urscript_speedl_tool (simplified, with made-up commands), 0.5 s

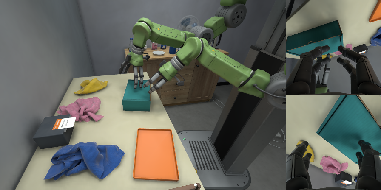R -70 338 647, -28 96 1, 61 19 -77, 126, tips 19 -74 146, 18 74 146, -18 73 147, -18 -73 147. L 30 328 541, -69 72 5, -28 -21 -94, 20, tips 19 18 146, 18 -18 147, -18 -18 147, -18 18 147. Base. Camera 1179, 0 57 82, 100 0 0

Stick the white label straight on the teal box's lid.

right: speedl(in_tool([-0.019, -0.139, 0.014, -0.01, 0.00, -1.35]), a=5)
right: rq_move(0)
right: set_thumb([0.000, 0.000, 0.000])
right: set_index([0.000, 0.000, 0.000])
right: set_middle([0.000, 0.000, 0.000])
right: set_ring([0.000, 0.000, 0.000])
left: speedl(in_tool([-0.094, 0.178, 0.129, -0.11, 0.06, 0.80]), a=5)
left: rq_move(213)
left: set_thumb([0.000, 0.000, 0.000])
left: set_index([0.000, 0.000, 0.000])
left: set_middle([0.000, 0.000, 0.000])
left: set_ring([0.000, 0.000, 0.000])
set_base([0.000, 0.000, 0.000])
